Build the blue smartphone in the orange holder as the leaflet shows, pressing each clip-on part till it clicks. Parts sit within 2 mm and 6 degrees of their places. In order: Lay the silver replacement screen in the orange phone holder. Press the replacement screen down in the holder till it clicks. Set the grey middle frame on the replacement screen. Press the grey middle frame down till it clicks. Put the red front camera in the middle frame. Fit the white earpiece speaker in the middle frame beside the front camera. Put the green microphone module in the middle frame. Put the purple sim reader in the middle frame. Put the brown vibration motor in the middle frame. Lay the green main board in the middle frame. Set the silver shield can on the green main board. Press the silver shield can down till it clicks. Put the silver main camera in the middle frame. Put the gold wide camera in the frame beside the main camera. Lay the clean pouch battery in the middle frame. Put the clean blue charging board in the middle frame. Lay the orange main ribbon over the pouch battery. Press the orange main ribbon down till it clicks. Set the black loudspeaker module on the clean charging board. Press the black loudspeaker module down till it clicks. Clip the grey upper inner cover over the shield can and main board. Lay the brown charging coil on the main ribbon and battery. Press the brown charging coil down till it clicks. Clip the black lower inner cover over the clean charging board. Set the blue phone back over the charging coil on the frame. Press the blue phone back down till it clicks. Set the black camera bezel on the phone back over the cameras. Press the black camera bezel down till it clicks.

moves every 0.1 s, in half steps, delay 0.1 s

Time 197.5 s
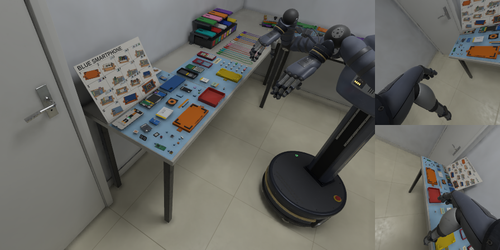C544 R610637528500600500408500461096t515488623i521606624m504606625r487607622l472604602e666641588 L599616424500600500592500539096t515512623i521394624m504394625r487393622l472396602e671593374

hold
B502500502
B508500506
B517500512
B525500518
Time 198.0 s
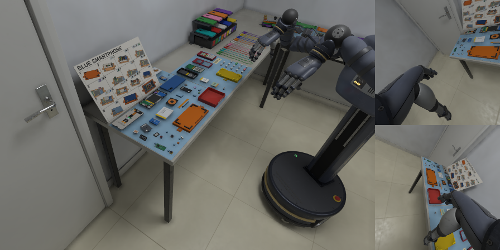C544 R608637526500600500408500460096t515488623i521606624m504606625r487607622l472604602e664641587 L598616422500600500591500540096t515512623i521394624m504394625r487393622l472396602e670593373

B533501523
L497504494 B540501529
R497500496 B547501532
B552502536
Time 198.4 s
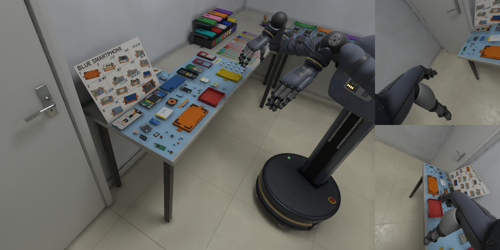C544 R589637509500600500412500453096t515488623i521606624m504606625r487607622l472604602e644641576 L588616405500600500588500547096t515512623i521394624m504394625r487393622l472396602e665593363

B558502541
R499500496 B562503543
B566503545
L499500496 B568503547
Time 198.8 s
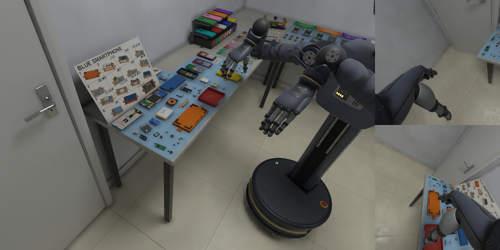C544 R562637478500600500419500442096t515488623i521606624m504606625r487607622l472604602e609641553 L575616375500600500581500558096t515512623i521394624m504394625r487393622l472396602e657593344

B570503548
B570503549
B570503548
B568503547
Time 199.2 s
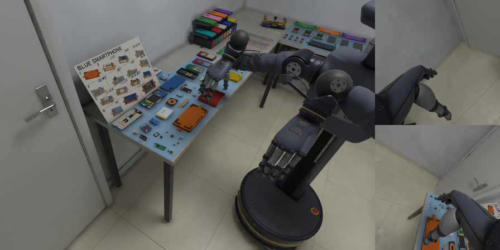C544 R536638439500600500428500431096t515488623i521606624m504606625r487607622l472604602e572641520 L564616338500600500572500569096t515512623i521394624m504394625r487393622l472396602e649593320

B566503546
B562503544
B558503540
B553502536
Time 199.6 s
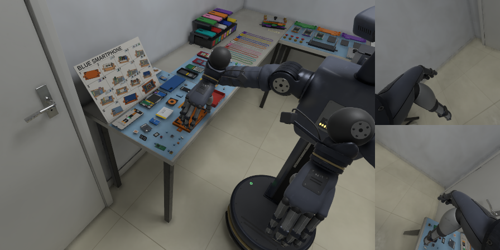C544 R517638398500600500439500421096t515488623i521606624m504606625r487607622l472604602e541640483 L559616302500600500561500579096t515512623i521394624m504394625r487393622l472396602e646593296

B547502531
B540502527
B533501522
R503498504 B525501516
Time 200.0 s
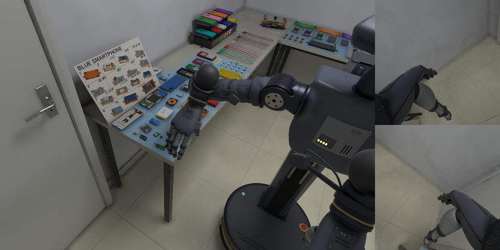C544 R508638368500600500447500416096t515488623i521606624m504606625r487607622l472604602e522640453 L558617277500600500553500585096t515512623i521394624m504394625r487393622l472396602e646593279

R501498506 L501496506 B517501512
B509501507
B503501500
B501501494
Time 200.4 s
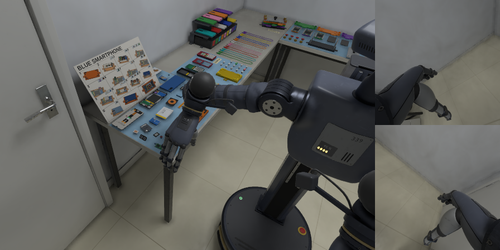C544 R505637360500600500449500414096t515488623i521606624m504606625r487607622l472604602e515641442 L558616270500600500551500586096t515512623i521394624m504394625r487393622l472396602e646593272

B502501487
B504501480
L498502498 B506501472
R500502500 L498502500 B507501464
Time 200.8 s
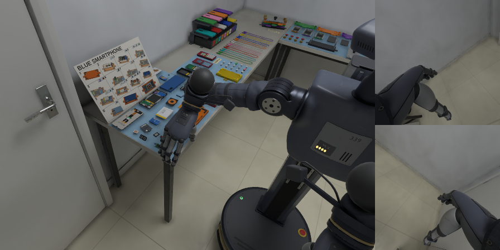C544 R504637365500600500445500417096t515488623i521606624m504606625r487607622l472604602e517641446 L552616273500600500555500583096t515512623i521394624m504394625r487393622l472396602e641593271

R500500502 L498500502 B508500456
R501500504 B509500450
L498500502 B511500444
B512500438
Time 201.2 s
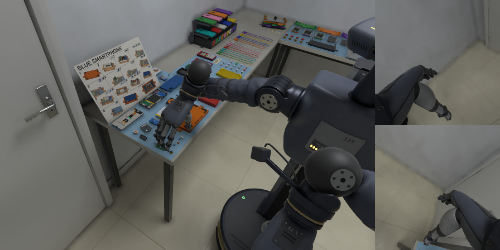C544 R500637381500600500434500425096t515488623i521606624m504606625r487607622l472604602e523641457 L535616283500600500566500575096t515512623i521394624m504394625r487393622l472396602e624593269

R498500500 B513500432
B513500427
L501498504 B514500423
B515499419
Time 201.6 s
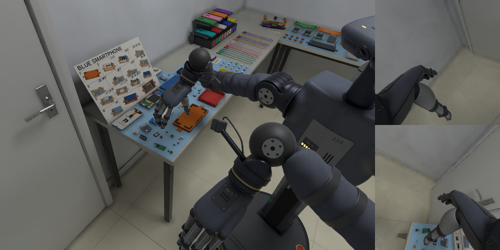C544 R497637404500600500421500439096t515488623i521606624m504606625r487607622l472604602e535641474 L513616301500600500579500561096t515512623i521394624m504394625r487393622l472396602e598593270

B516499416
R500500500 B516499414
B516499412
B517499411
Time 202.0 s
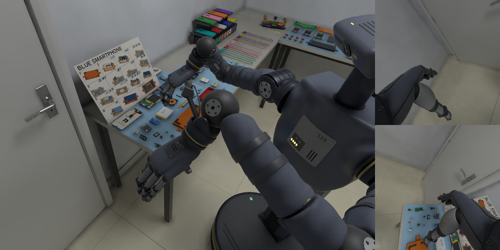C544 R501638433500600500408500460096t515488623i521606624m504606625r487607622l472604602e554641491 L491616329500600500592500540096t515512623i521394624m504394625r487393622l472396602e567593278

B517499411
L500500500 B517499412
B516499413
B516499415
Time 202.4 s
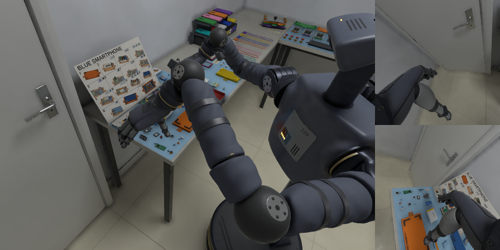C544 R512638461500600500401500484096t515488623i521606624m504606625r487607622l472604602e578641504 L476616363500600500599500516096t515512623i521394624m504394625r487393622l472396602e537593294

B515499418
B515499422
B514499426
B513499431
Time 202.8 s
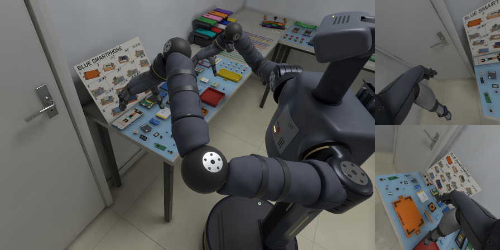C544 R528638483500600500400500508096t515488623i521606624m504606625r487607622l472604602e603641510 L471616396500600500600500492096t515512623i521394624m504394625r487393622l472396602e514593316

B512499437
B511499443
L500500498 B510499449
B509500455
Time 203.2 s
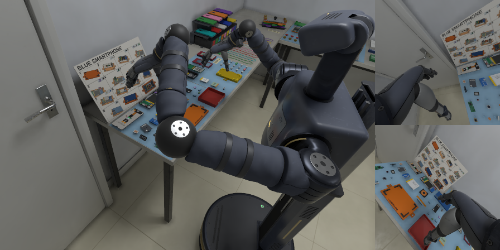C544 R544638498500600500403500526096t515488623i521606624m504606625r487607622l472604602e623641510 L472616423500600500597500474096t515512623i521394624m504394625r487393622l472396602e499593337

R500498498 L499500496 B507500463
B506500470
R499500496 B505500478
B503500485
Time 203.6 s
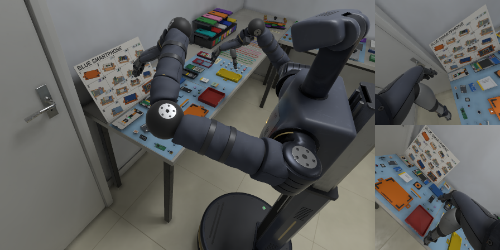C544 R555637505500600500407500536096t515488623i521606624m504606625r487607622l472604602e636641509 L475616438500600500593500464096t515512623i521394624m504394625r487393622l472396602e492593351

R498500498 L497500496 B501500493
hold
R500498498
hold
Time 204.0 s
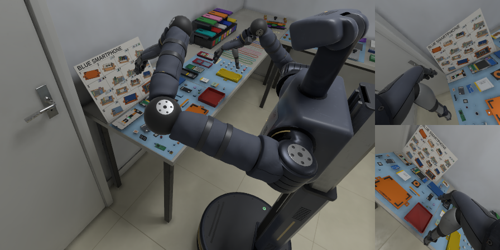C544 R557638506500600500407500538096t515488623i521606624m504606625r487607622l472604602e639641508 L476616440500600500593500462096t515512623i521394624m504394625r487393622l472396602e490593354

hold
hold
hold
hold
R500504500 L500504500
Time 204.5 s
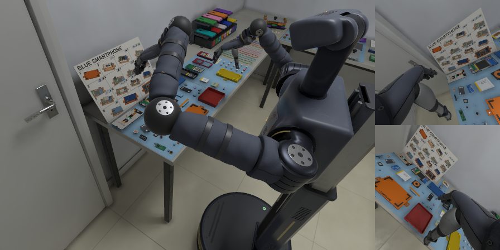C544 R556637506500600500407500538096t515488623i521606624m504606625r487607622l472604602e639641508 L475616440500600500593500462096t515512623i521394624m504394625r487393622l472396602e490593354

R500516500e500516500 L500516500e500516500
R500530500e500530502 L500530500e500532500
R500542500e500542500 L500542500e500542500
R500550500e501550496 L500550500e498546498
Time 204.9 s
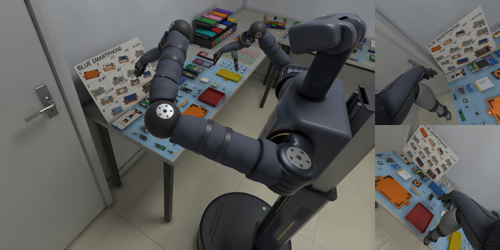C544 R556641506500600500407500538096t515488623i521606624m504606625r487607622l472604602e639645508 L475620440500600500593500462096t515512623i521394624m504394625r487393622l472396602e490597354

R500550498e501550496 L500550498e498546498
R500542498e500542500 L500544498e500542500
R500540500e500542500 L500540500e500542500
R500538500e500540500 L500538500e500540500
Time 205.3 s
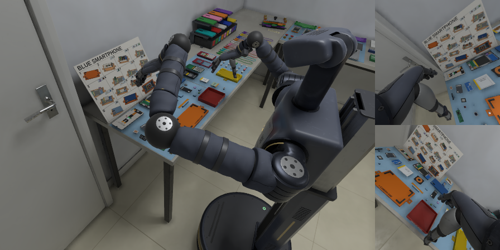C544 R556652505500600500407500538096t515488623i521606624m504606625r487607622l472604602e639655507 L475631440500600500593500462096t515512623i521394624m504394625r487393622l472396602e490607353

R500536500e500536500 L500536500e500538500
R500536500e500536500 L500536500e500536500
R500536500e500536500 L500536500e500536500
R500534500e500536502 L502534500e500536500
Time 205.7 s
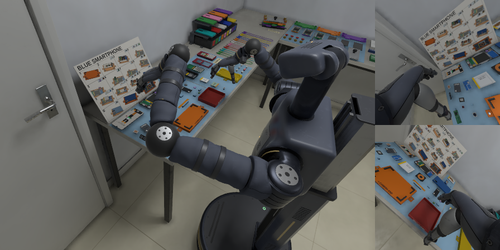C544 R556660506500600500407500538096t515488623i521606624m504606625r487607622l472604602e639663507 L475639440500600500593500462096t515512623i521394624m504394625r487393622l472396602e490615353

R500526500e499528506 L502526500e502532502
R500514500e499514506 L500512500e502518502
hold
hold
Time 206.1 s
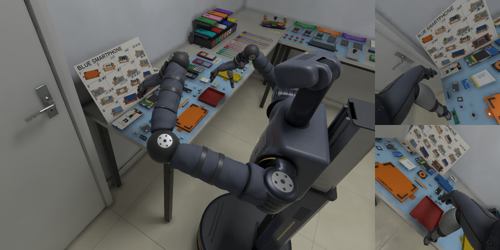C544 R556666506500600500407500538096t515488623i521606624m504606625r487607622l472604602e639669508 L475645440500600500593500462096t515512623i521394624m504394625r487393622l472396602e490622354

hold
hold
hold
hold
R498502498498500500500
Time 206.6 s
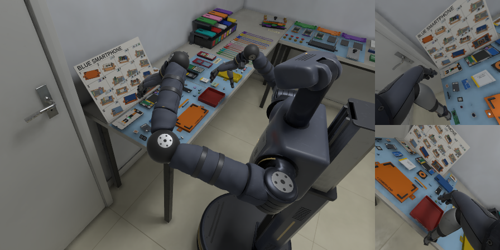C544 R556666506500600500407500538096t515488623i521606624m504606625r487607622l472604602e639669508 L475645440500600500593500462096t515512623i521394624m504394625r487393622l472396602e490622354

R493504497496502501500e494508501
R487506496492504503500e486514500
R481510495490504503500e480516499
R477512493488506502500e478516501
